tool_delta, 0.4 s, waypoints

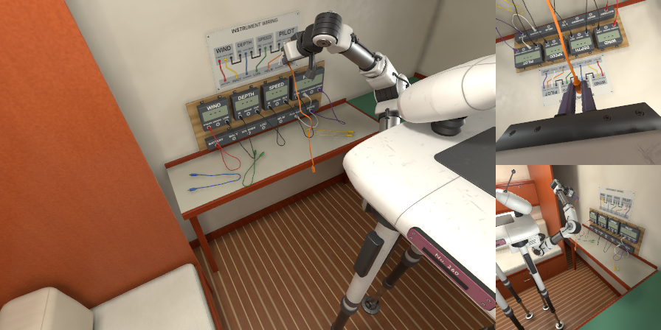R 97 348 868, -35 58 73, -90 -1 -43, 12. Base. Camera 1705, -7 68 73, 99 11 0

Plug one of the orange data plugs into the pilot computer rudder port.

R499500500500500500489 B594500501
